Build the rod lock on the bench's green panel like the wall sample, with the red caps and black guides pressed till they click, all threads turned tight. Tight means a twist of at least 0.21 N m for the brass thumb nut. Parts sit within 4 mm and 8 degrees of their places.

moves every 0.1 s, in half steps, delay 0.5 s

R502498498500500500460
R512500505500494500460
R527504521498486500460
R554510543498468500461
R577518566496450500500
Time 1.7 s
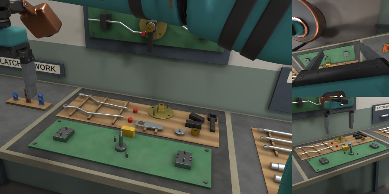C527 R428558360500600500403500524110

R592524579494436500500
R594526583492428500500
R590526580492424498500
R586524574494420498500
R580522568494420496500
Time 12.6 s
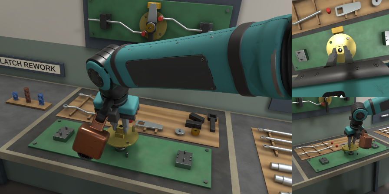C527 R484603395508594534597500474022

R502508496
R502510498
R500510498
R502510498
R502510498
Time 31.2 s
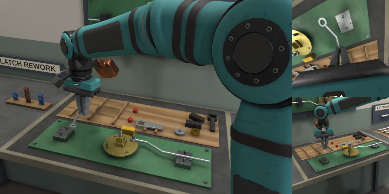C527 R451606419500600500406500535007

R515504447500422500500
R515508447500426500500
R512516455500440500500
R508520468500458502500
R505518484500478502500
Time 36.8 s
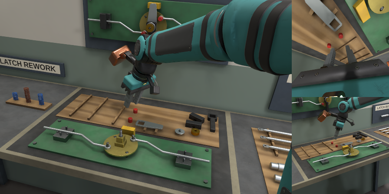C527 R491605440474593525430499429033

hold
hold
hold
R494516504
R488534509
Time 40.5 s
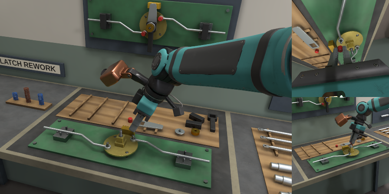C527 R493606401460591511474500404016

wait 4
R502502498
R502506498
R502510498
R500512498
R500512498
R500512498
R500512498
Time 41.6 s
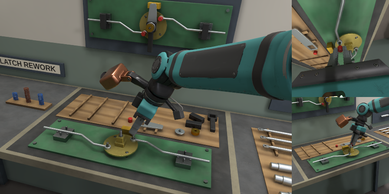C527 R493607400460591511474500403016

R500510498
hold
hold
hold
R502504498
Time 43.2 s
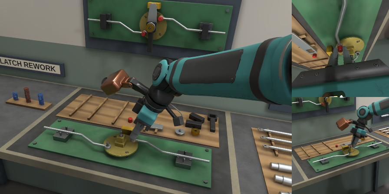C527 R493612400459590511474501403016

R500498498
R500496498500500498500
hold
hold
hold
R500478498
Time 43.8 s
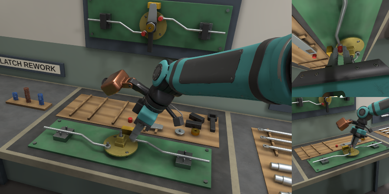C527 R493612400459591511474500403024

R500462504500502500500
R502450534500510498500
R503456568498520496506
R503472600498530494500
R502488612498536492500
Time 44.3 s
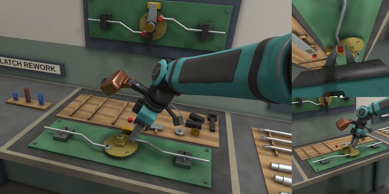C527 R493612400460591511474500403027

R498502616498538492500
R498512612498536492500
R495522590498528494500
R493528562500518496500
R496522530
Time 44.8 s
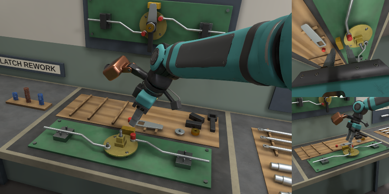C527 R493604412464592514463499407033

R499508510502504500500
R500500500
hold
hold
R496518502
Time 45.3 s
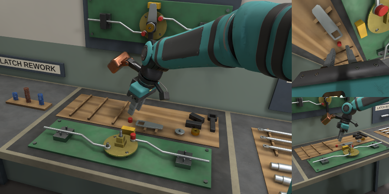C527 R492609432472594519444500417033

R490536506
R484552509
R484550509
R490534504
hold
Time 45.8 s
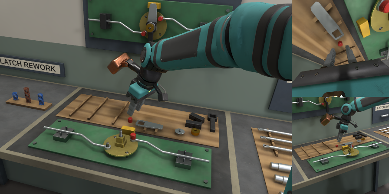C527 R492609433472594520443500418033

hold
hold
R502498498500500500467
hold
hold
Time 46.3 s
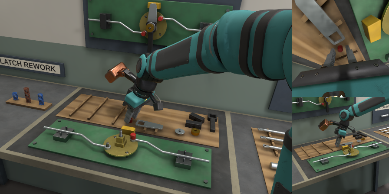C527 R489619435472594520443500418033

hold
R500496498
hold
hold
R502478498
R502456496
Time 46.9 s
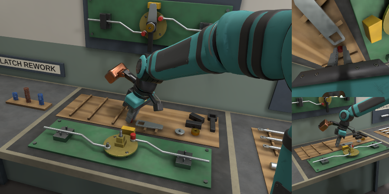C527 R489619435472594520443500418016

R499432488500496500500
R493424474500490500500
R481428443500480500500
R472438411500472500500
R464454388500462502500
R462468378500458502500
R462484374498456502500
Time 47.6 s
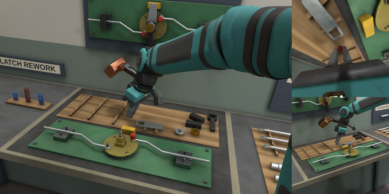C527 R489612434472594519444500417016

R460494372498456500500
R460504374498460500500
R462514384498466500500
R474528413498478500500
R485538447498486500500
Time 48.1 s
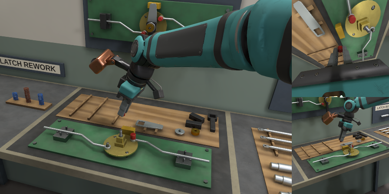C527 R482601414468594513465501406016

R495532478
hold
hold
hold
hold
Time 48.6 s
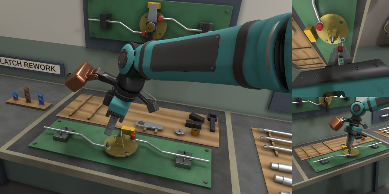C527 R475604391466594504489500401016

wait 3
R500500496
R500502496
R500506496
R502510498
R502512498
R502512498
R500512498
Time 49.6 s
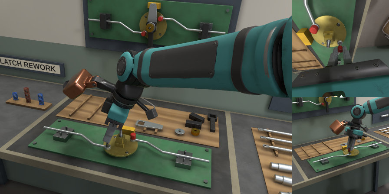C527 R474608389466594503491500400016

R500512498
R500510498
hold
hold
hold
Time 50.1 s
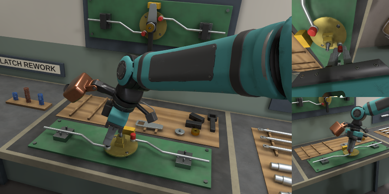C527 R474610389466594503491500400016

R500504498
R500510498
R500512498
R500516498
R500520498
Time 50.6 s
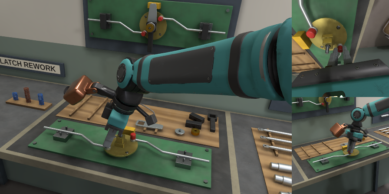C527 R474612389466594503491500400016

R500522498
hold
hold
hold
R500508498
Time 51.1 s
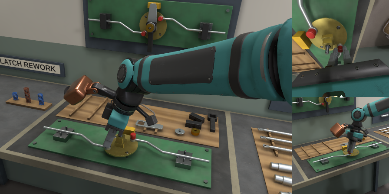C527 R474612389465594503491500400016

R500500498500502498511
R500498498
hold
hold
R502496496
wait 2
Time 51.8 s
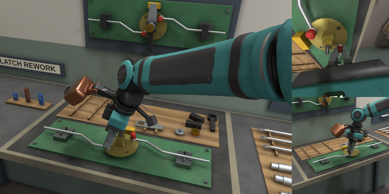C527 R474612389466594503491500400017

R500476498
R502454496
R507432488500502500500
R521426481500504502510
R556432489500510502500
R592444505500516502500
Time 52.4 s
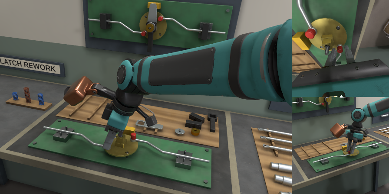C527 R474612389466594503490500400027

R620460528500522502500
R628476542500526502500
R629486552502528502500
R627494558502530502500
R625500564502530502500
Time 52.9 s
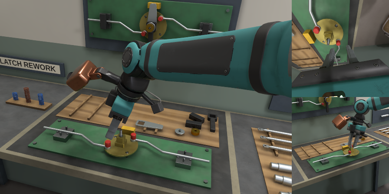C527 R480599387466594505487500401037

R623504566502532502500
R622508570502532502500
R620510572502534500500
R618514576502532500500
R616518578502532500500
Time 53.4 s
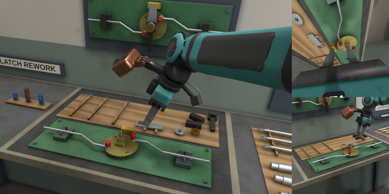C527 R506595397464593512468500405037

R612522582502530502500
R608526587504528502500
R599534593504524500500
R587540594502522500500
R560544583502518500500
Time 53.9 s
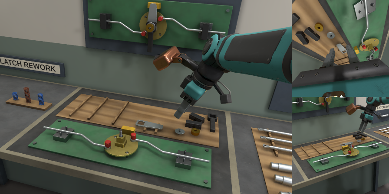C527 R532597413466592520447499415037

R537538566502512500500
R516526539502506498500
hold
R500502504
hold
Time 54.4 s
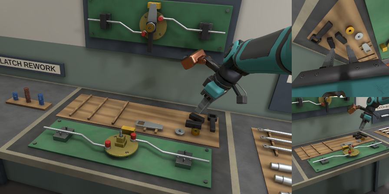C527 R553604432469591528432499427037

hold
hold
hold
R494516504
R489536511
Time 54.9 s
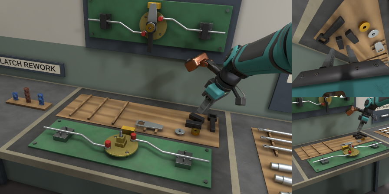C527 R556608439471591529429500430037

R483552517
R483552515
R489534511
hold
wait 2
R500496498500500500463
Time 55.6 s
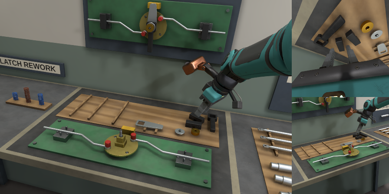C527 R554613441471591529429500430037

hold
hold
R500498498
hold
hold
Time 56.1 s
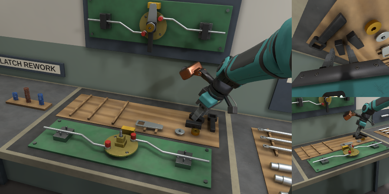C527 R553618442471591529429500430037

R500478496500502500500
R498456490500506500500
R486434461500518500500
R474430427500532500500
R460436390502550500500
R454450372502562500500
R451468366500570500500
